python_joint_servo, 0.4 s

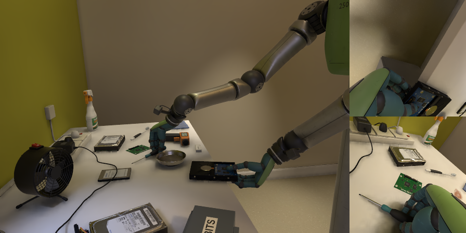R joints 44 9 -28 45 -11 -67 90, 719 -276 20, 19 9 -98, 44 -90 0, 12, tips 11 28 126, 21 56 123, 2 54 121, -13 66 122, -27 70 109. L joints 63 15 -126 87 -9 -52 -80, 527 -25 4, 84 -54 -6, -4 -18 98, 10, tips 16 -30 126, 22 -57 125, 4 -54 121, -12 -53 120, -28 -62 109. Camera 878 607 373, -25 -94 -24, -96 27 -4
right.servo_j([0.764, 0.157, -0.494, 0.784, -0.192, -1.168, 1.578])
right.gripper.move(0.012)
right.move_thumb(0.011, 0.028, 0.126)
right.move_index(0.021, 0.056, 0.123)
right.move_middle(0.002, 0.054, 0.121)
right.move_ring(-0.013, 0.066, 0.122)
right.move_little(-0.027, 0.070, 0.109)
left.servo_j([1.093, 0.257, -2.193, 1.526, -0.150, -0.899, -1.399])
left.gripper.move(0.010)
left.move_thumb(0.016, -0.030, 0.126)
left.move_index(0.022, -0.057, 0.125)
left.move_middle(0.004, -0.054, 0.121)
left.move_ring(-0.012, -0.053, 0.120)
left.move_little(-0.028, -0.062, 0.109)

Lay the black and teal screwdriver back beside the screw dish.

right.servo_j([0.768, 0.150, -0.495, 0.759, -0.198, -1.149, 1.586])
right.gripper.move(0.000)
right.move_thumb(0.016, 0.058, 0.116)
right.move_index(0.020, 0.046, 0.120)
right.move_middle(0.005, 0.042, 0.114)
right.move_ring(-0.012, 0.065, 0.122)
left.servo_j([1.091, 0.256, -2.194, 1.522, -0.148, -0.899, -1.399])
left.gripper.move(0.000)
left.move_thumb(0.017, -0.053, 0.119)
left.move_index(0.021, -0.047, 0.120)
left.move_middle(0.005, -0.050, 0.119)
left.move_little(-0.027, -0.063, 0.109)
